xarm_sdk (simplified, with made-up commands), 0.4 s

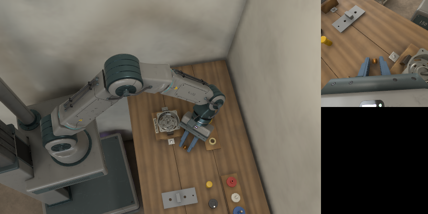R 479 -143 876, -48 -39 -78, -63 77 0, 25. Camera 279 -464 2053, 12 39 -91, 96 -28 1
arm.set_servo_cartesian([478.8, -142.9, 875.6, -179.9, -38.6, -140.8])
arm.set_gripper_position(193)

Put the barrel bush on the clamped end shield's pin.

arm.set_servo_cartesian([478.7, -142.2, 873.5, -180.0, -38.7, -140.8])
arm.set_gripper_position(71)
